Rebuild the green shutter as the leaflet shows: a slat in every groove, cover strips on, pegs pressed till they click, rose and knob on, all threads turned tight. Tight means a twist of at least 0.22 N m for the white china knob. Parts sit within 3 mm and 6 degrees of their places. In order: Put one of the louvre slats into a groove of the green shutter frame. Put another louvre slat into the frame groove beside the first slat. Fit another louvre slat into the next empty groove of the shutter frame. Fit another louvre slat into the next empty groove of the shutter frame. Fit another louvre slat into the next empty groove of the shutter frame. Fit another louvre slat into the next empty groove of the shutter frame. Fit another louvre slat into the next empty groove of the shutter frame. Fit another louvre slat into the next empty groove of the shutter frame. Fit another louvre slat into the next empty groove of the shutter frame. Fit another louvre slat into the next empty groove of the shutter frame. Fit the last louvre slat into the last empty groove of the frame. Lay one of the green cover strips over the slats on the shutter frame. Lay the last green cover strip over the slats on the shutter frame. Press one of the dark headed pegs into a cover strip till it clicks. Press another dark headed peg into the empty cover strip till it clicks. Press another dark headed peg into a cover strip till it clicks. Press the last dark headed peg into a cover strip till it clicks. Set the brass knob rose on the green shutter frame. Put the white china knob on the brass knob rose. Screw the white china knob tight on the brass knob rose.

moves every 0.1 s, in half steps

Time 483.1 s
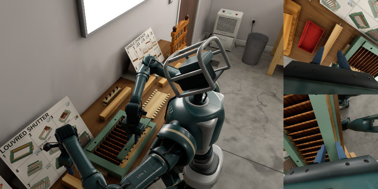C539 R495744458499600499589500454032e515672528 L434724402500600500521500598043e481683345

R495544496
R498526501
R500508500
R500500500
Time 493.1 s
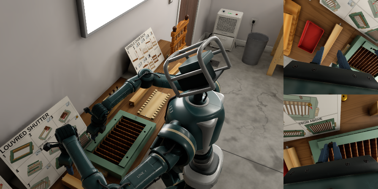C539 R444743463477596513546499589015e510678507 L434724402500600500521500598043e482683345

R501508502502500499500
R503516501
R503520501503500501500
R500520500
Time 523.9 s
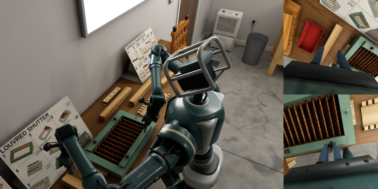C539 R512743484477596512546500589015e528664547 L434724402500600500521500598043e482683345

R500516500
R500520500
R498520501
R498522501
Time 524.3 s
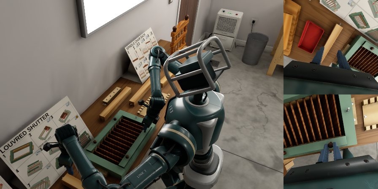C539 R512747484477596513546499589015e526666546 L434724402500600500521500598043e482683345

R500524500
R500528500
R500528500
R500530500
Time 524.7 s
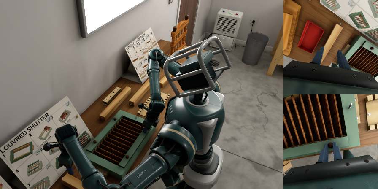C539 R512753484477596513546499589015e525670546 L434724402500600500521500598043e482683345

R500530500
R501514502
R501504502
R501502502
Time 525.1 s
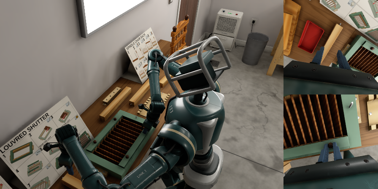C539 R512754484476596513546499589015e524670545 L434724402500600500521500598043e482683345

hold
hold
hold
R500502500499500498513
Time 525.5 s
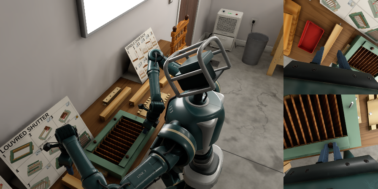C539 R512754484477596513546499589015e524670545 L434724402500600500521500598043e482683345

hold
hold
R498502501500500500500
L499502503
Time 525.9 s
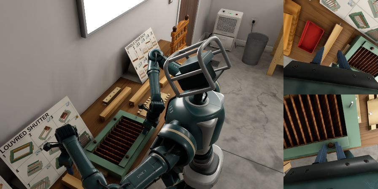C539 R512754484477597513546499589028e525670546 L434724402500600500521500598043e482683345

L501506520499494503500
L503510541497486508500
L503516562498478513500
R498496501 L503518575497474515500
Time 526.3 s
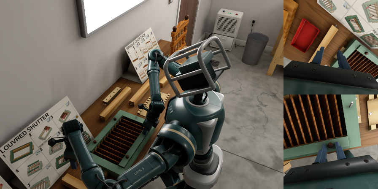C539 R512754484477597513546499589028e525670546 L434726410494600498511502599043e478682348

R498476501 L505520583498472517500e462486549
R499448503 L506522585498470517500e460486557
R503426514500502500500 L508520584498470517500e458486567
R505422531499502498500 L508522584496470518500
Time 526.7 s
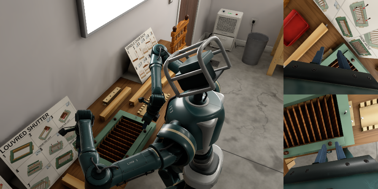C539 R512741486477597513547499588028e529664548 L435731431481598492486506599043e469679361

R511446564497504495500 L505520583496470518500
R517472593496508493500 L505520583498470517500
R519484605495508494500e617508586 L506522585498470517500
R517486606495508496500 L508520584498470517500
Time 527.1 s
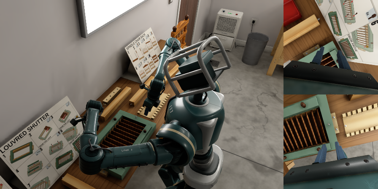C539 R515735506482598510551501586028e549662566 L436736449472594483463506593043e461678380

R518484608496508493500 L508520584498470517500
R518484608496508493500 L507520582498470517500
R517486606496508493500 L507520578498472517500
R519486605496508493500 L509518570497474515500
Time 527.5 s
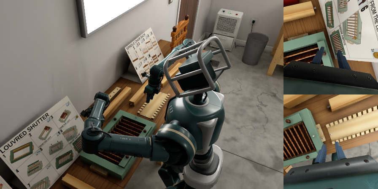C539 R519731529488599507556501583028e576669577 L438740467465590473443502582043e458680404

R519484605497508495500e593526510 L505514554498480513500
R517484606497508495500e581520503 L504510538499486507500
R516486604496508493500 L501504520500494504500
R518486603496508493500
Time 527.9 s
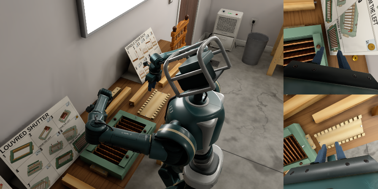C539 R523728553493600504561501579028e594675579 L438742474463587469436500577043e459681416

R519486605496508493500
R516484604496508493500
R516486600497506495500
R514486592497506495500
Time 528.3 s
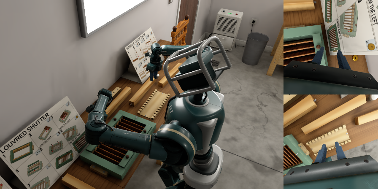C539 R526725575498600501565501576028e601679579 L438742474462587469436500577043e459681416

R512488575499506494500
R507492553500504496500
R503496528 L500500500
hold
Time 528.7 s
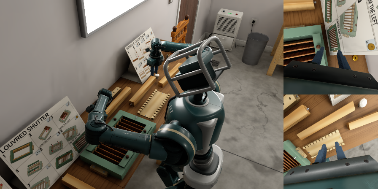C539 R528724585500600500567500574028e601679579 L438742474462587469436500577043e459681416

hold
hold
hold
hold
B501495500
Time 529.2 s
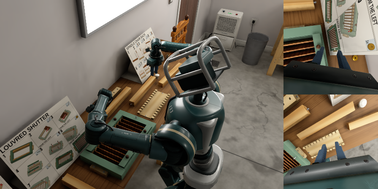C539 R528724585500600500567500574028e601679579 L438742474462587469436500577043e459681416

B503488499
B505480498
B507474497
B508470497
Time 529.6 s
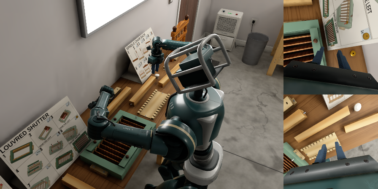C539 R530723592500600500567500574028e604679587 L440742482462587469437500577043e460681424

B507470498
B506474498
B505480498
B504488499
